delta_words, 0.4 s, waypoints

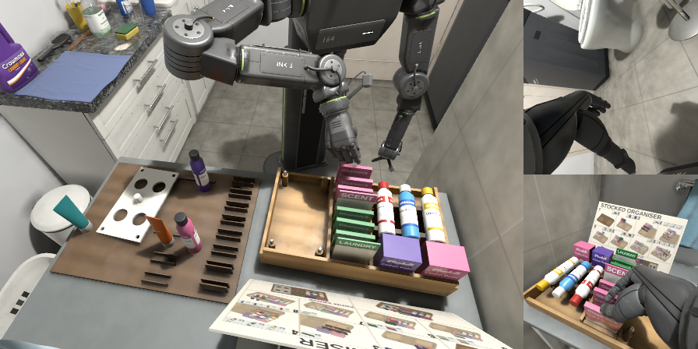R 202 504 449, 49 87 -11, -21 0 -98, 0, tips 13 30 104, 14 47 106, 5 37 62, -8 33 55, -18 33 50. L 531 1037 923, -26 87 42, -88 -3 -47, 81, tips 13 10 103, 18 -89 104, 3 -90 105, -11 -90 102, -24 -88 86. Base. Camera 1428, -3 78 63, 100 4 0

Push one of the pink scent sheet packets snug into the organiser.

R down 12 away 2t500507500i500495499m500500499r500500500l500500499 L right 1 tipaway 0t500500500 B500500500
